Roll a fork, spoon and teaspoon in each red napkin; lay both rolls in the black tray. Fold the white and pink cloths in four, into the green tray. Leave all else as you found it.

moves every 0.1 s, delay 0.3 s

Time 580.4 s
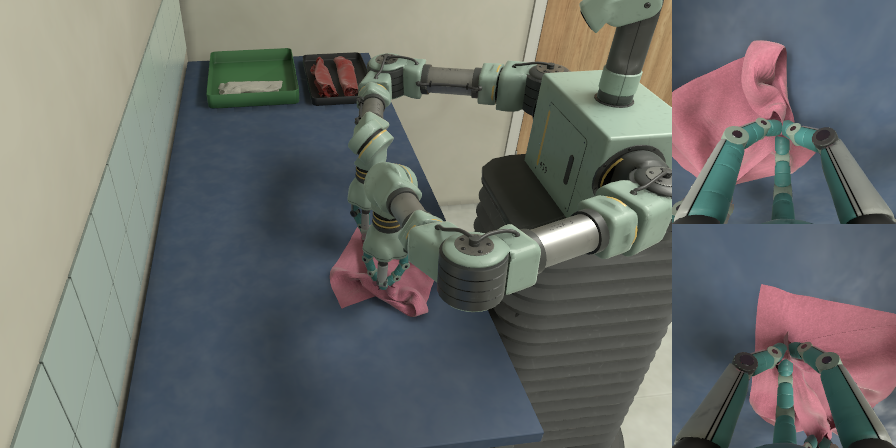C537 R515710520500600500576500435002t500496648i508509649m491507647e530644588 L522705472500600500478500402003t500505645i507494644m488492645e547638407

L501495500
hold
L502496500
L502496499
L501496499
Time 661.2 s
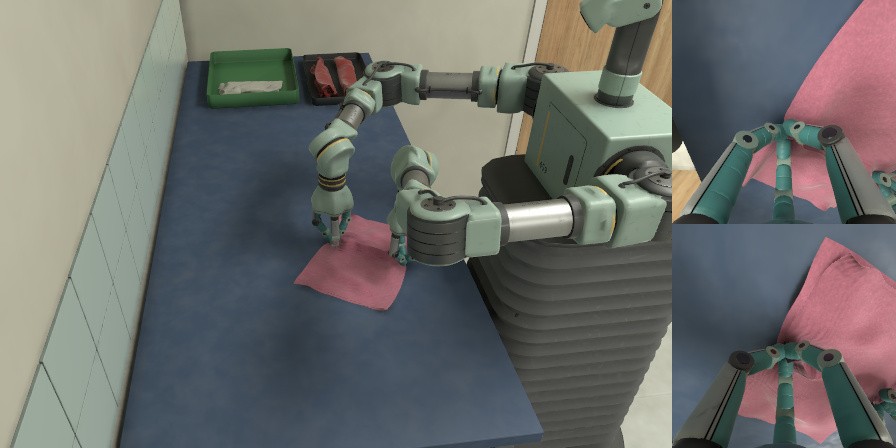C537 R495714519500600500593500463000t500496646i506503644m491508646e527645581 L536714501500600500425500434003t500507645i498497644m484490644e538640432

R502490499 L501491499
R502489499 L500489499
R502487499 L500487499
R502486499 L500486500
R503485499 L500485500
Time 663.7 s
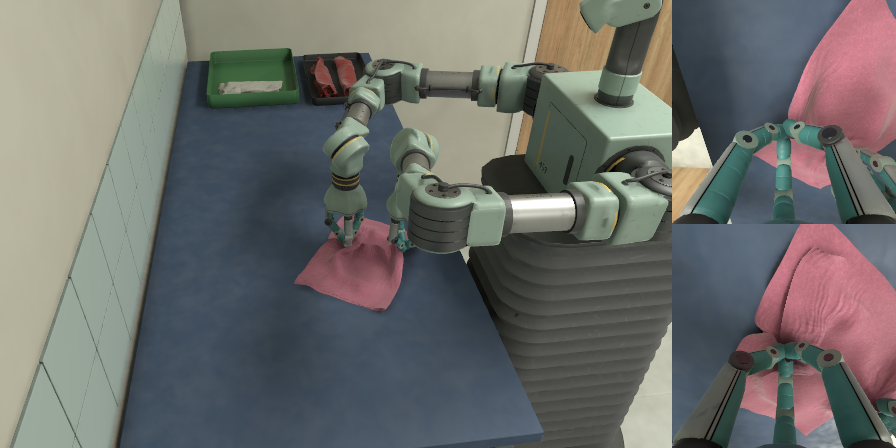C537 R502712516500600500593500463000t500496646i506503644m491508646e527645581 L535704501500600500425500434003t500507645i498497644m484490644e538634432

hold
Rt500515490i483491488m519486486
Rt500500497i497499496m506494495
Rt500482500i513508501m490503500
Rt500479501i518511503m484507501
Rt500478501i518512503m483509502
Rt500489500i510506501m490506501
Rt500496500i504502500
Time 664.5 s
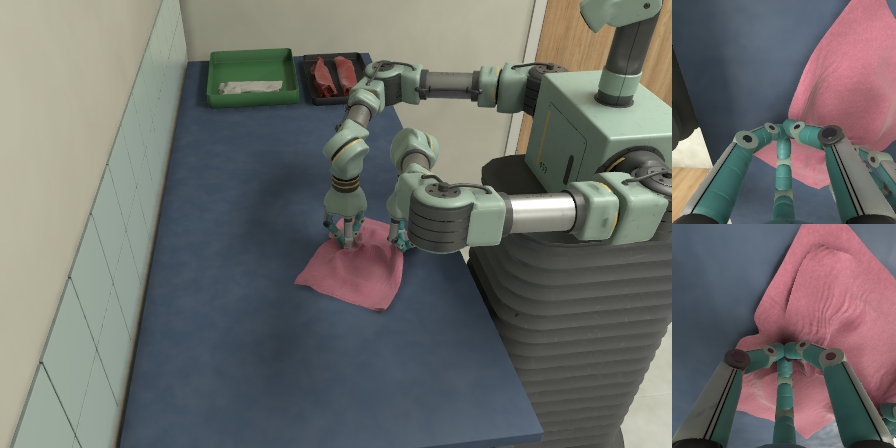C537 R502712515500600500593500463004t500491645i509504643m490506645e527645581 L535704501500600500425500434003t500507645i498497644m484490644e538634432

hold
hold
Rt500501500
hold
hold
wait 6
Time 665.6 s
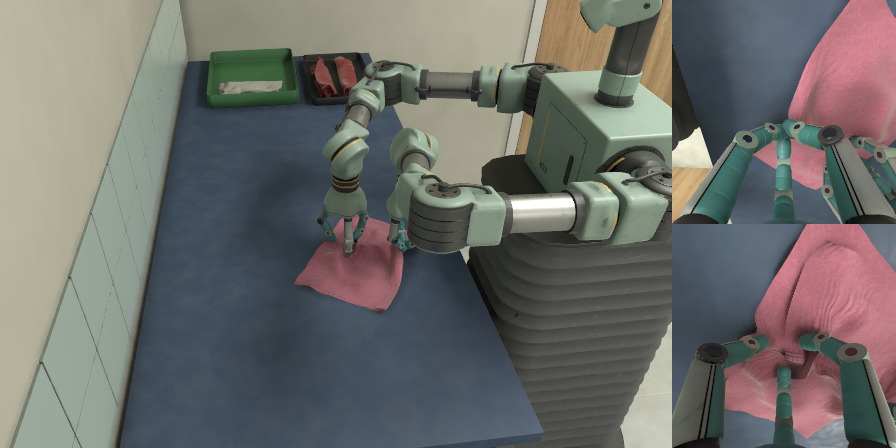C537 R502712515500600500593500463042t500471646i525514646m474515646e527645581 L535704501500600500425500434003t500507645i498497644m484490644e538634432

R501495500
R500491500
R499487500
R499486500
R497485502
R494486503
R490491505
R487496506
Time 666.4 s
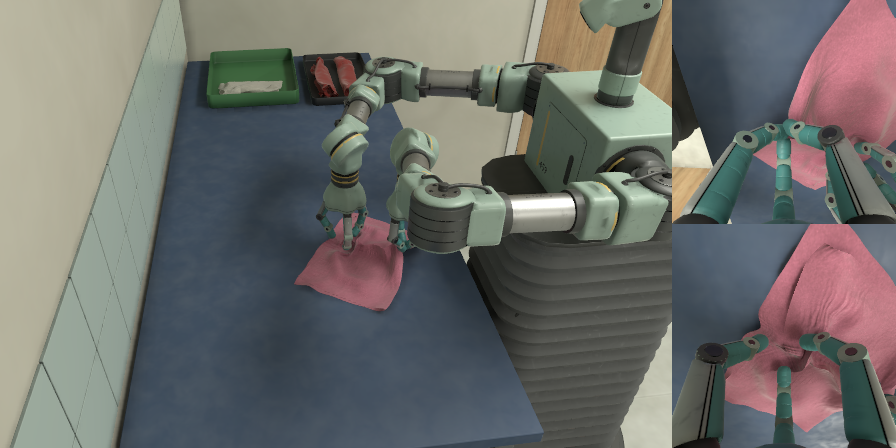C537 R502709516500600500593500463042t500471646i525514646m474515646e527643581 L535704501500600500425500434003t500507645i498497644m484490644e538634432

R486499506
R486500506
R489500505
R492499504
R496499502
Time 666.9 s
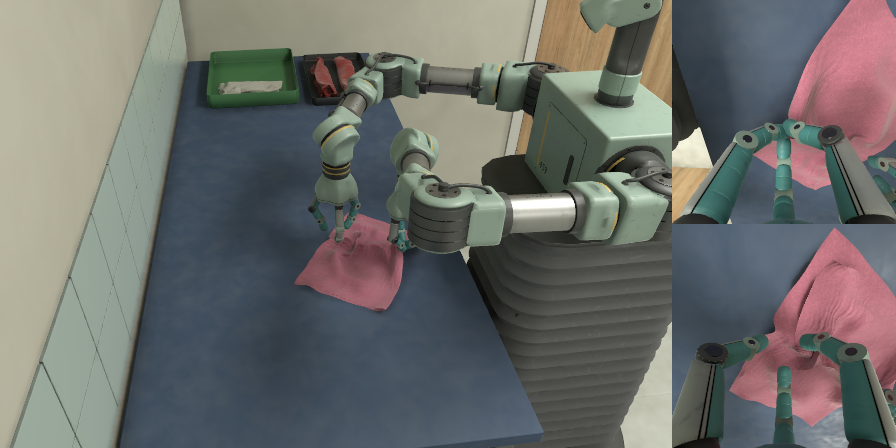C537 R497706518500600500593500463042t500471646i525514646m474515646e527640582 L535704501500600500425500434003t500507645i498497644m484490644e538634432

hold
hold
R501498499
hold
R501499499
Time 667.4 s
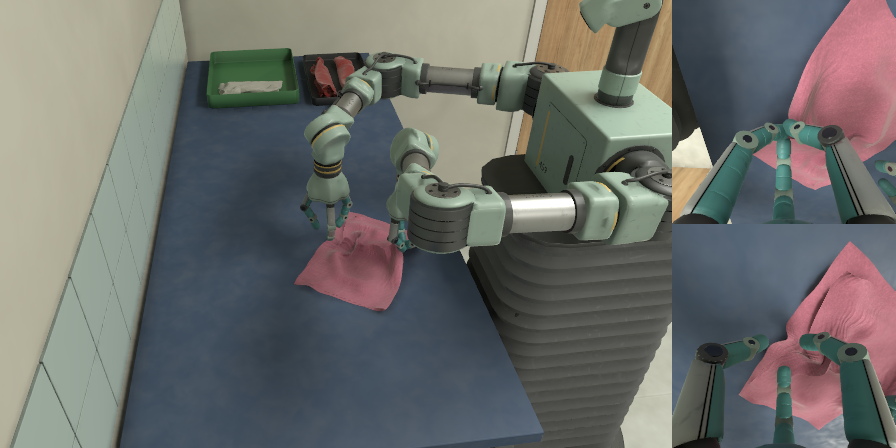C537 R493706520500600500593500463042t500471646i525514646m474515646e527640581 L535704501500600500425500434003t500507645i498497644m484490644e538634432

R499501500500501500500
R497504500500502500500
R495508500501503500500
R494511500501504500500
R495513501
R497513501500502500500
R499511500
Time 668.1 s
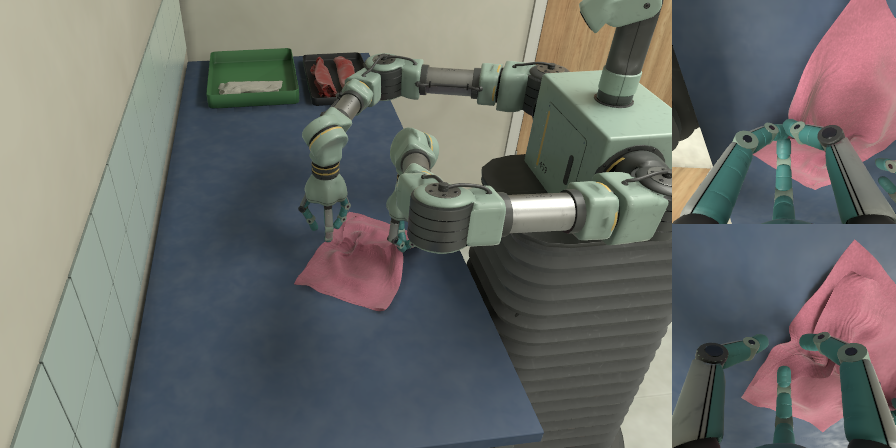C537 R491708520500600500592500461042t500471646i525514646m474515646e527641581 L535704501500600500425500434003t500507645i498497644m484490644e538634432

R501509499
R501505499
hold
Rm500500501
Ri500501501
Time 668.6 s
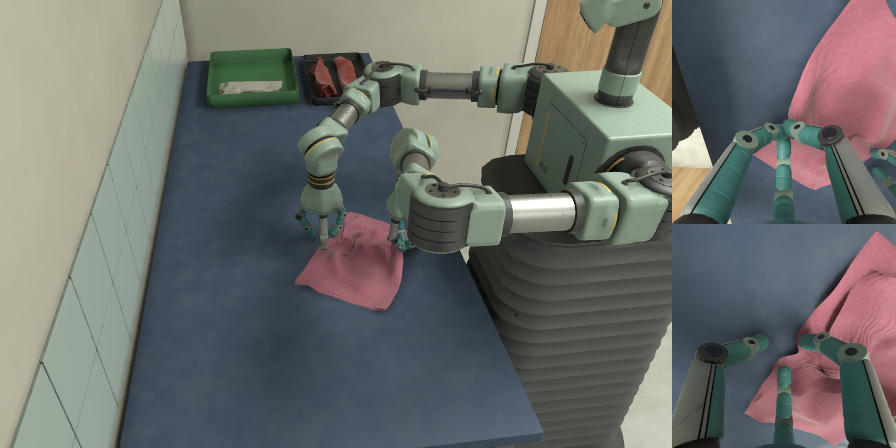C537 R490714520500600500591500458042t500471646i525514646m475515646e527645579 L535704501500600500425500434003t500507645i498497644m484490644e538634432

hold
Rt500504501i497499501m502498501
R502502500t500504500i496498500m503498500
R503502499t500505500i496498500m504497500
R504502499t500506500i496498500m504498500
R504502499i496498500m504498500
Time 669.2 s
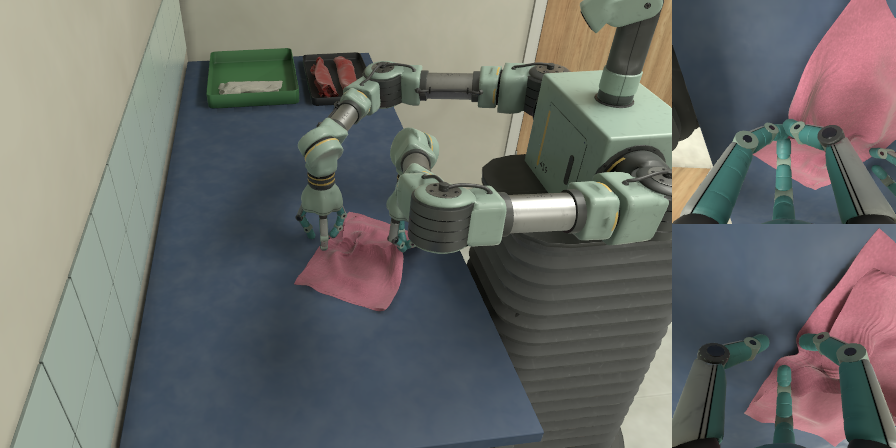C537 R490714520500600500591500458039t500473647i524514647m476514646e527645579 L535704501500600500425500434003t500507645i498497644m484490644e538634432

R504502499t500505500i496498501m503498501
R504502499t500505500i496498501m503498501
R505502499500500500500t500505500i496498501m504498501
R504502499t500505500i496498500m504499500
R504502499t500505500i496498500m505499500
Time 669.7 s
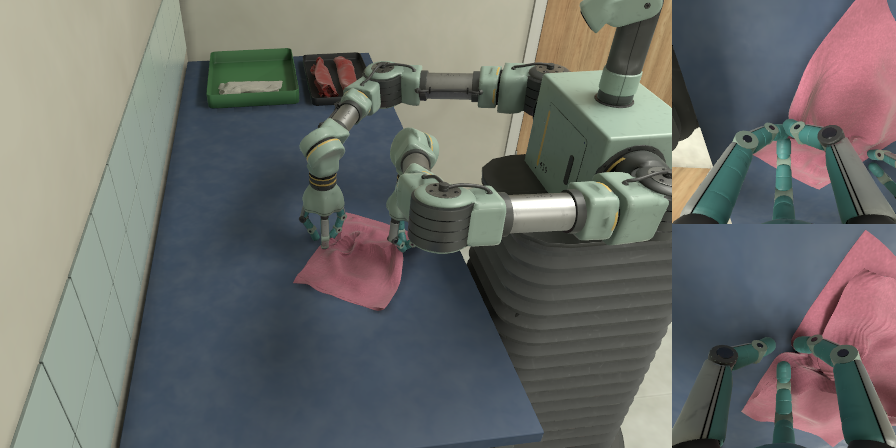C537 R490714520500600500591500458025t500481647i518510646m481510646e527645579 L535704501500600500425500434003t500507645i498497644m484490644e538634432

R504502499t500505500i496498500m504499500
R504502499t500505500i496498501m504498501
R504502499t500505500i496499501m504498501
Rt500505500i496499500m504499500
Rt500505500i495498500m505499500
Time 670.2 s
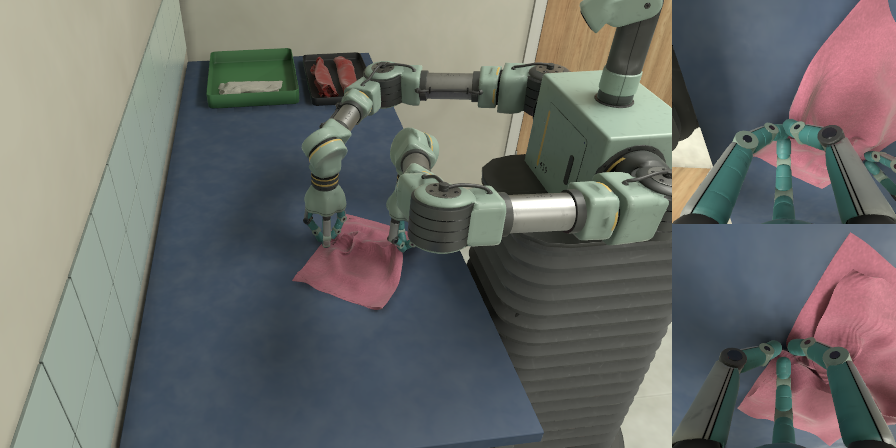C537 R491714519500600500591500458010t500489647i512506646m487507646e527645580 L535704501500600500425500434003t500507645i498497644m484490644e538634432

Rt500505500i495498500m505499500
Rt500506500i499500500m505499500
Rm506498499
Rm507498499
R503503500m507497499
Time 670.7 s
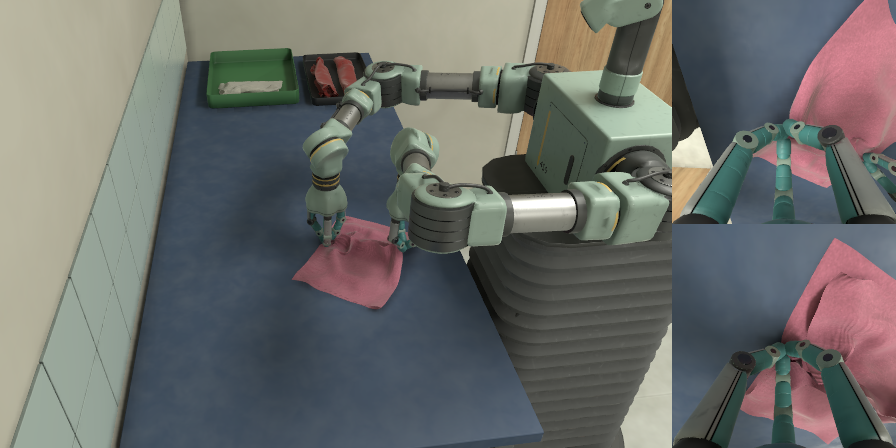C537 R492714519500600500591500458001t500495648i509504647m491504647e527645580 L535704501500600500425500434003t500507645i498497644m484490644e538634432

hold
Ri497498499m505498498
Rt500512493i488493493m513493492
Rt500520488i480488487m522488485
R503503500t500524484i476486481m528485478
R503501500m527485479
R503500500
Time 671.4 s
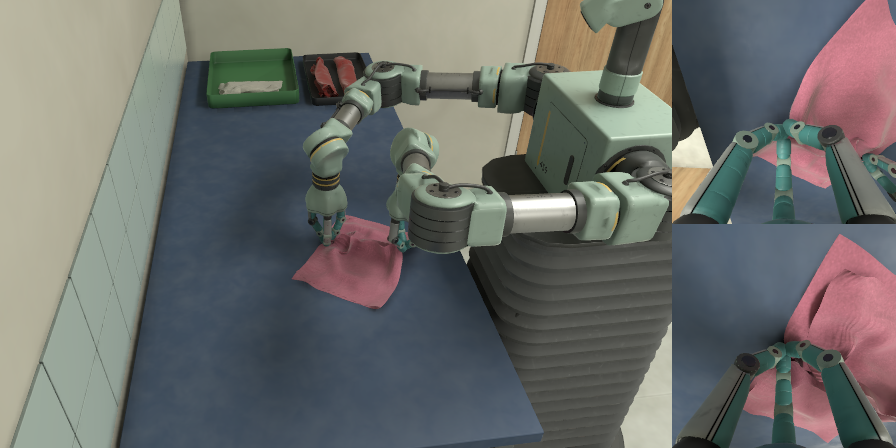C537 R492713519500600500591500458000t500496649i507505646m493504648e527645580 L535704501500600500425500434003t500507645i498497644m484490644e538634432

R503499500i479486483
R503498500
R503496500
R503494499
R502492499
R503490499
R503488499
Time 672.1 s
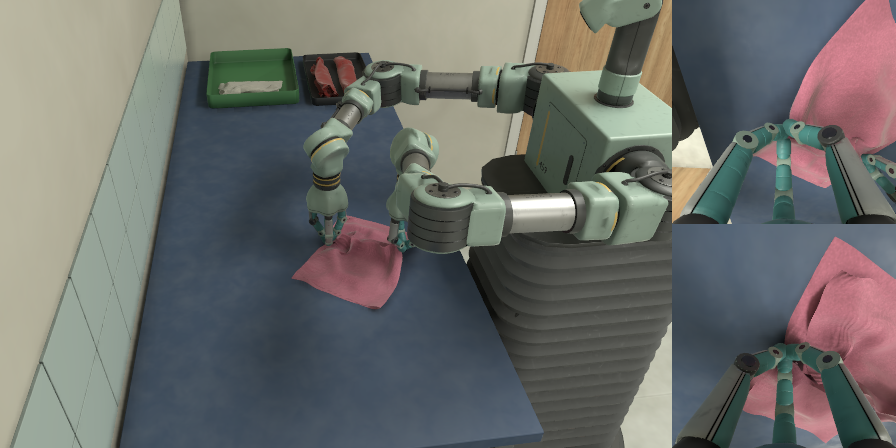C537 R492713519500600500591500458000t500497648i505505645m494505648e527645580 L535704501500600500425500434003t500507645i498497644m484490644e538634432

R504486498
R504485498
R504485498
R503486499
R502490499
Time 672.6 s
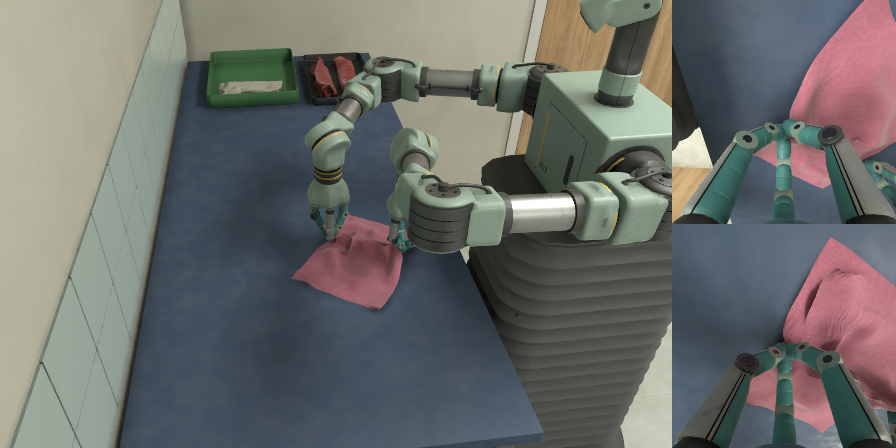C537 R493708518500600500591500458000t500497648i505505646m494505648e527642580 L535704501500600500425500434003t500507645i498497644m484490644e538634432

Rt500504496i497496498m508495495
Rt500501497i500498499m505497497
Rt500500498i500499500m504498498
Rt500503497i497499498m506497496
Ri497499498
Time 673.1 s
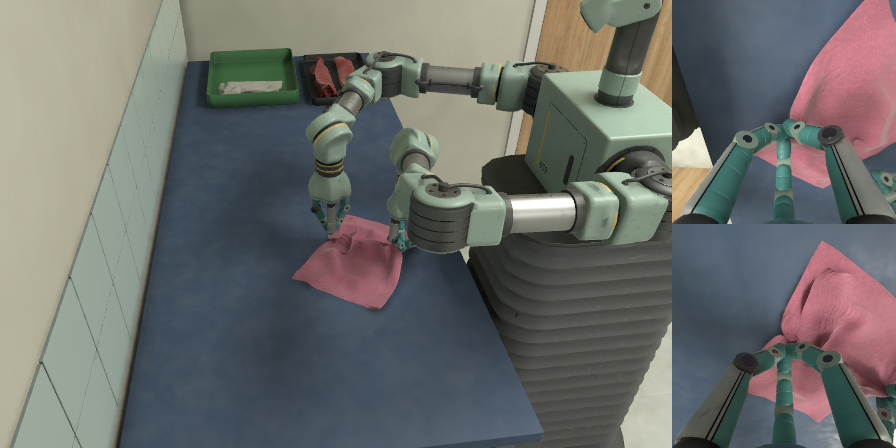C537 R494704518500600500591500458000t500495648i506505646m493504648e527640580 L535704501500600500425500434003t500507645i498497644m484490644e538634432

R501498500t500497499i502502500m500501498
R500498500t500485500i511507501m489507500
R499498501t500478500i517510501m483511500
R499499501m484510501
R499499501m490506500
R499499500
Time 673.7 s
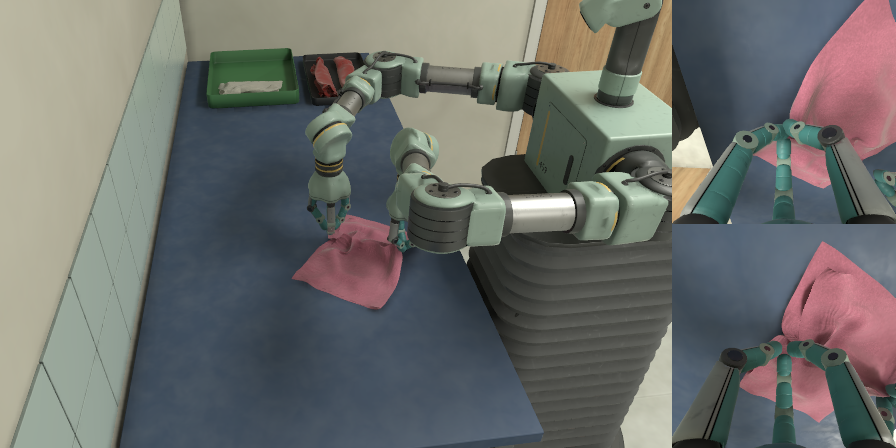C537 R494704518500600500591500458013t500485647i513508646m488507646e527639580 L535704501500600500425500434003t500507645i498497644m484490644e538634432

R499499500
R499499500
R499498500t500501500i500499500m500499500
R499498500
R499498500
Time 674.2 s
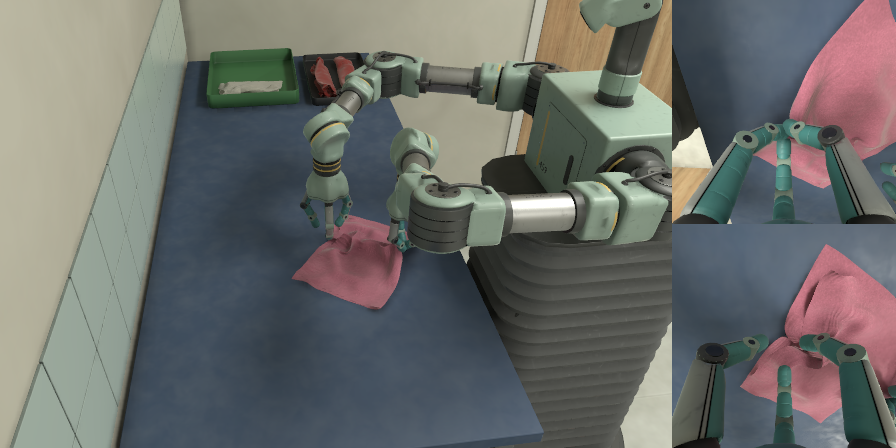C537 R492704519500600500591500458041t500471647i524515647m475515647e527639580 L535704501500600500425500434003t500507645i498497644m484490644e538634432

hold
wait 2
R502501500500501500500t500502499i497499499m503498499
R501503500500502500500t500508497i490494496m511494496
R501505501500503500500t500503499i497498499m504498499
R501505501500504501500t500508498i490494496m510494496
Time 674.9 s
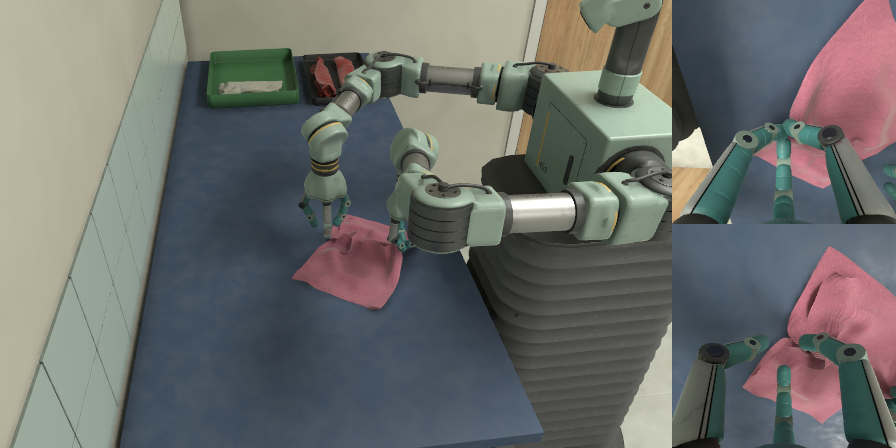C537 R492704519500600500591500458040t500472647i524514647m475514647e527639580 L535704501500600500425500434003t500507645i498497644m484490644e538634432

R501507501500505501500t500499501i500500501m500500501
R501508501500505500500t500497502i504503502m495503502
R501509501500505500500t500495502i507504503
R501510501500505500500
R501510500
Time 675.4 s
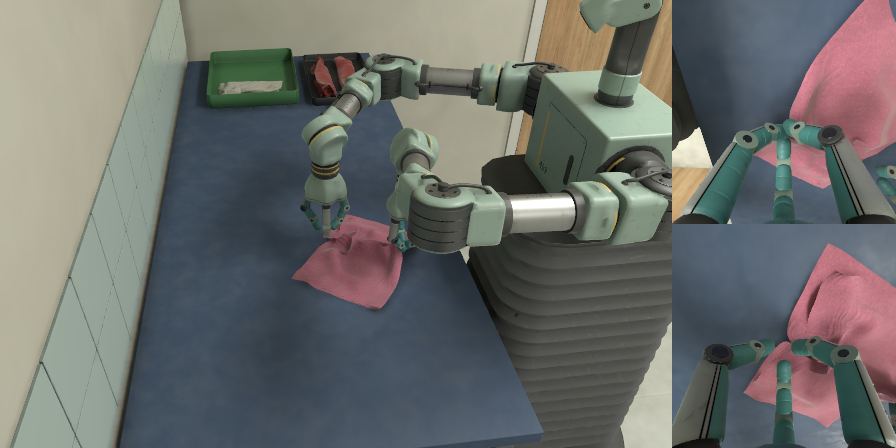C537 R491707520500600500588500453021t500480645i515509643m485509644e527641581 L535704501500600500425500434003t500507645i498497644m484490644e538634432

R501510500
R501509499
R501507499
R501504499
hold
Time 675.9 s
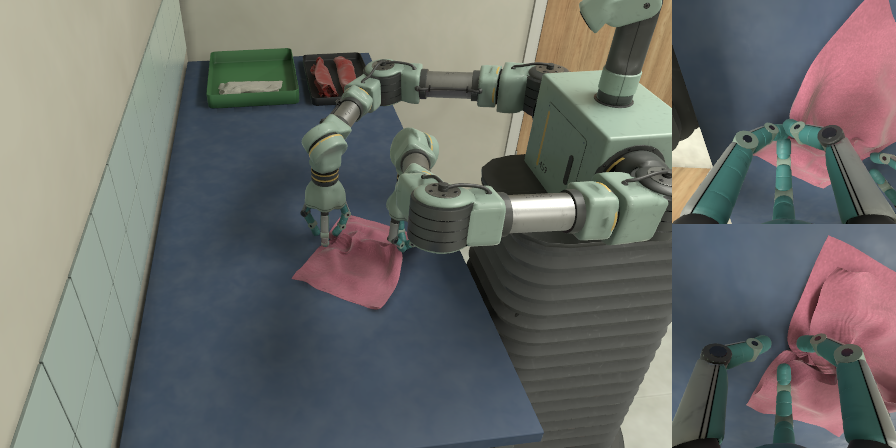C537 R491712520500600500585500448035t500475646i522513646m478513646e527645581 L535704501500600500425500434003t500507645i498497644m484490644e538634432

hold
Ri500500501m500500501
hold
R502501500i495497501m505497501
Ri490494496m510494496
Ri489494496m511494496
R501501500i490494495m510494495
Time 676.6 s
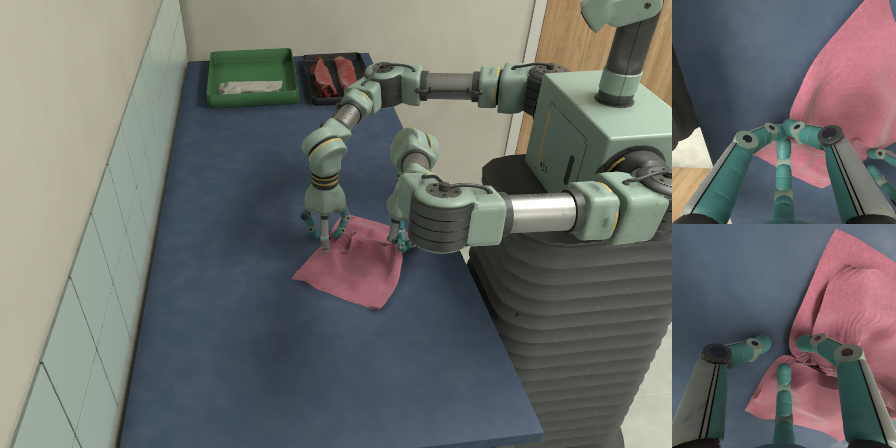C537 R491714520500600500585500448034t500475646i522512646m479513646e527646580 L535704501500600500425500434003t500507645i498497644m484490644e538634432

Ri491495496m509495496
Ri492495496m508495496
Ri492496497m508496497
Ri492496496m509496496
Ri491497496
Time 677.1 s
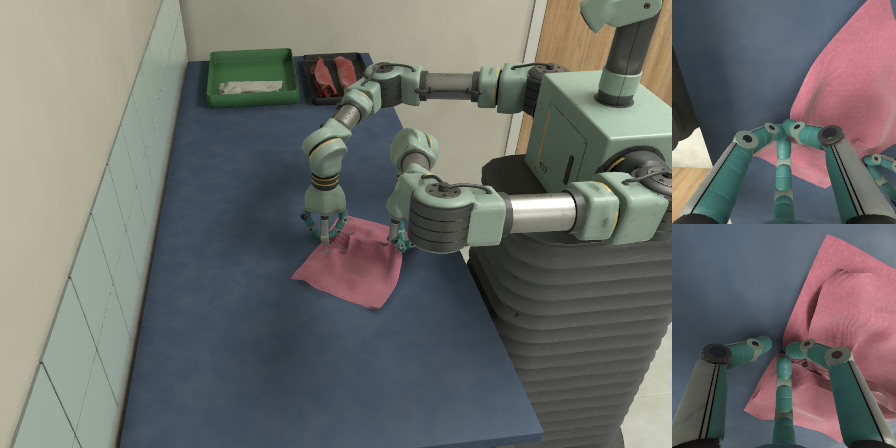C537 R491714520500600500585500448014t500475646i509505642m491505642e527646580 L535704501500600500425500434003t500507645i498497644m484490644e538634432

Ri491497496m510497495
Ri490497496m510497495
Ri490497495
Ri489497494m511498494
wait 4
R502499500
R502497499
R503496499
R503494499
R503492499
R503490499
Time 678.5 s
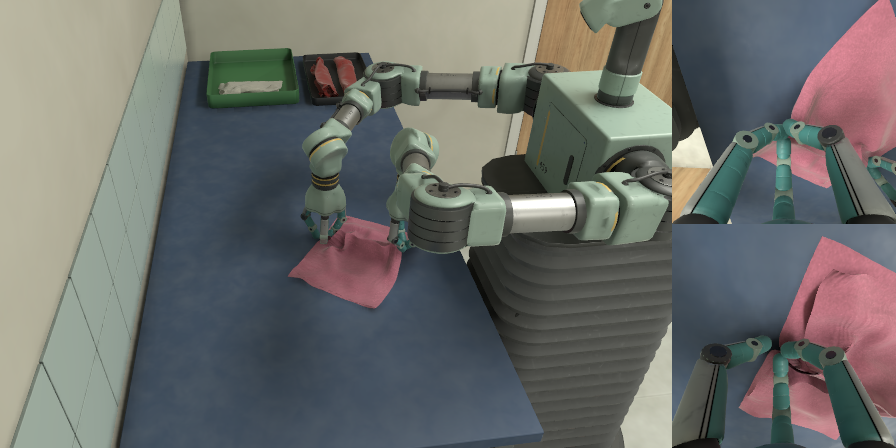C537 R491714520500600500585500448011t500475646i508500642m492500642e527646580 L535704501500600500425500434003t500507645i498497644m484490644e538634432

R503488499
R504486498
R505484498
R505484498
R504488499
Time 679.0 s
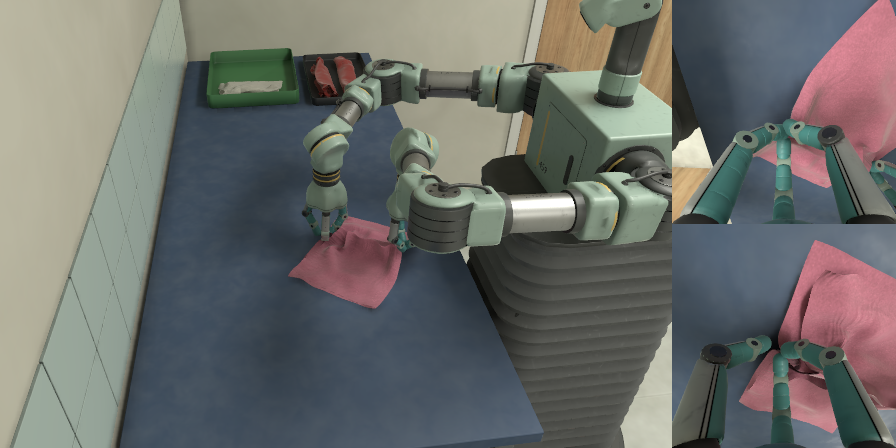C537 R492711520500600500585500448011t500475646i508500642m492500642e527644581 L535704501500600500425500434003t500507645i498497644m484490644e538634432

hold
hold
R501499499
hold
R501498499
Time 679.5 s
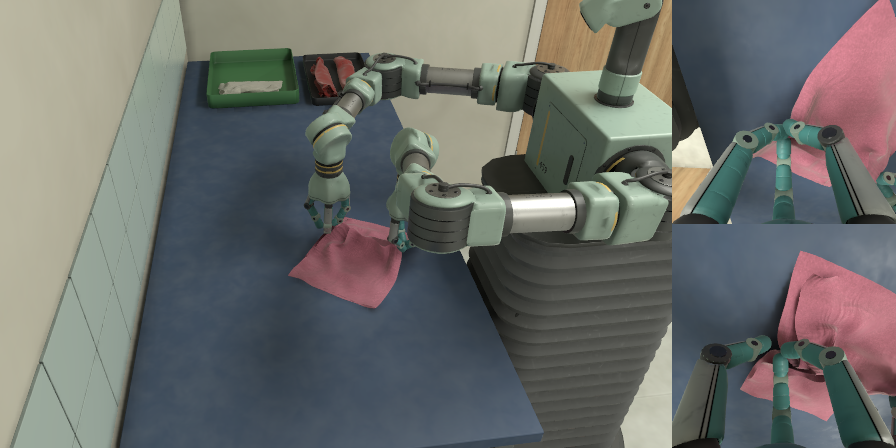C537 R494706519500600500585500448011t500475646i508500642m492500642e527641581 L535704501500600500425500434003t500507645i498497644m484490644e538634432

R502496499 L501496500
R502493499 L501494500
R503490499 L500491500
R503488499 L500490500
R503486498 L499488500
R503485498 L499487500
R503484498 L499485500
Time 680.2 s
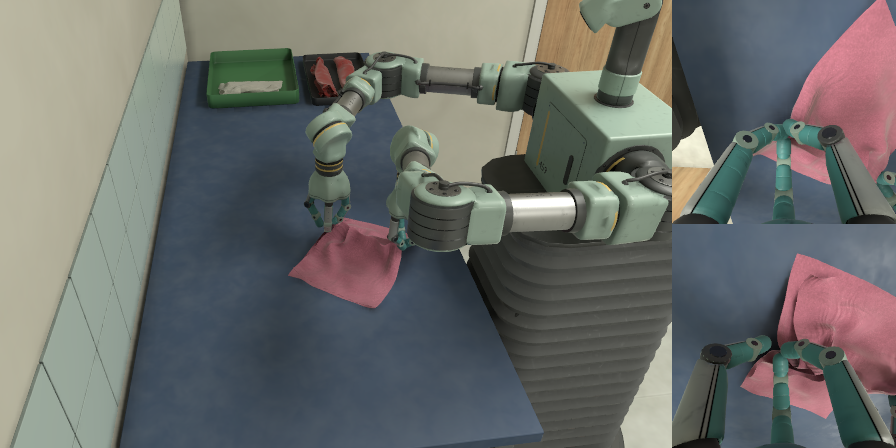C537 R494704519500600500585500448011t500475646i508500642m492500642e527640581 L535703501500600500425500434003t500507645i498497644m484490644e538633432

R503483499 L500484500
R502482499 L500483500
R501481499 L500482500
R500481498500499500500 L500482500
R500481498 L500483500
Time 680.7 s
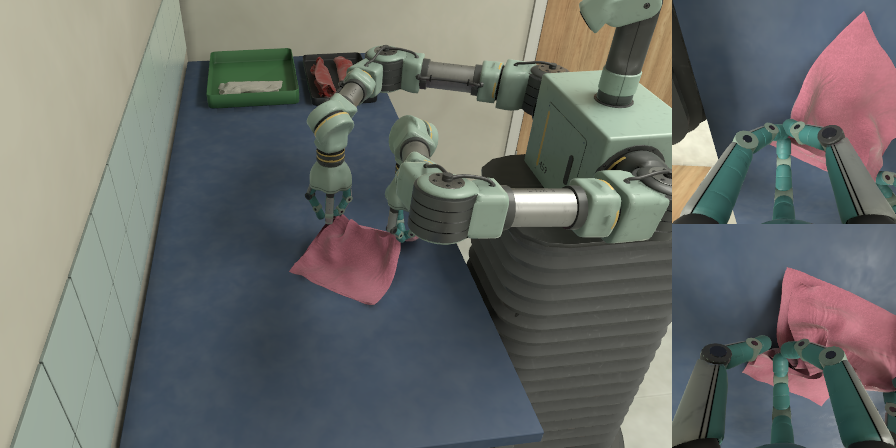C537 R494698519500600500585500448011t500475646i508500642m492500642e527636581 L534697501500600500425500434003t500507645i498497644m484490644e539629432

R501483498500498500500 L499484500
R500484498500498500500 L499485500
R500486498500498500500 L500486500
R500487498 L500487500
R500488498501498500500 L500489500
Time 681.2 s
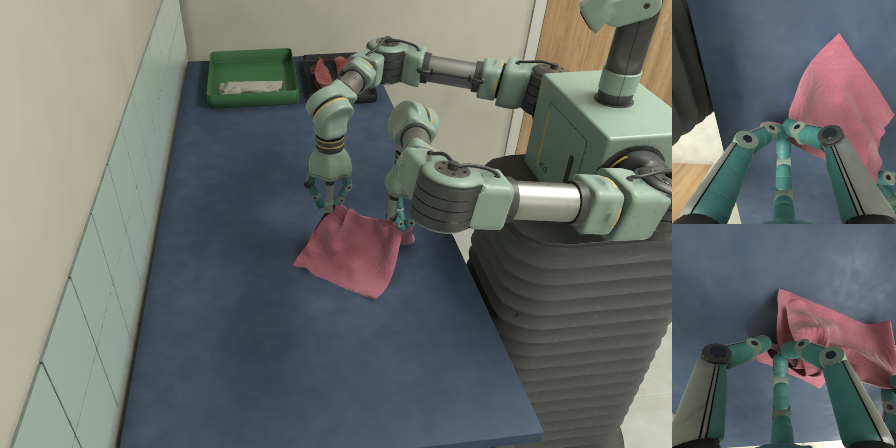C537 R494690518500600500586500449011t500475646i508500642m492500642e527631581 L533690502500600500425500434003t500507645i498497644m484490644e540624432

R500490499 L500491500
R500493499 L501494500
hold
Lt500498502i506501503m495497503
hold
